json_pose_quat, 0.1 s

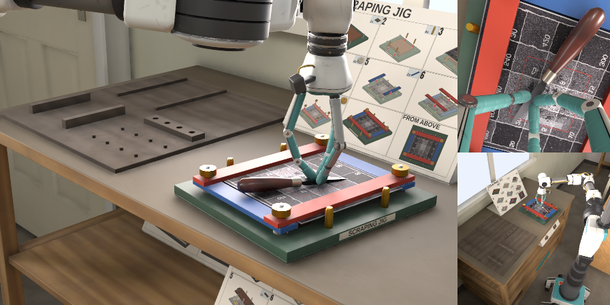R 469 -537 52, -2 2 -100, 57 82 1, 4, tips 0 -11 199, 2 5 198, -7 5 198. Base. Camera -529 -984 508, 80 49 -36, 52 -85 0
{"arm": {"position": [0.469, -0.537, 0.052], "rotation": [0.012, -0.298, -0.954, -0.007], "gripper": 0.004, "thumb": [0.000, -0.011, 0.199], "index": [0.002, 0.005, 0.198], "middle": [-0.007, 0.005, 0.198]}, "base": [0.000, 0.000, 0.000]}

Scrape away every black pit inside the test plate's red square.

{"arm": {"position": [0.484, -0.503, 0.048], "rotation": [0.017, -0.134, -0.991, -0.003], "gripper": 0.000, "thumb": [0.000, -0.006, 0.198], "index": [-0.003, -0.001, 0.196], "middle": [-0.002, 0.002, 0.197]}, "base": [0.000, 0.000, 0.001]}
